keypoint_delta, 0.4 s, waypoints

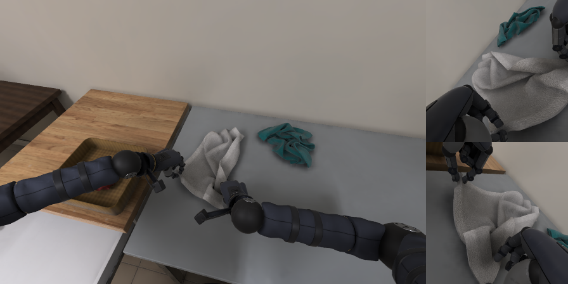R 43 617 288, -1 100 8, -14 -8 99, 21, tips 14 22 124, 15 72 126, 6 44 74, -10 40 66, -22 39 60. L -124 596 387, 10 99 11, -67 15 -73, 0, tips 16 -38 123, 16 -55 124, 7 -45 62, -10 -43 56, -22 -42 51. Base. Head 5 48. Camera 1452, 0 74 67, 100 0 0

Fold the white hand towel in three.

R500518500498500505503500497t501500501i499500500m500500500l500500500 L500500500t501487495i502512495m500500500r500500500l500500500 B500500500
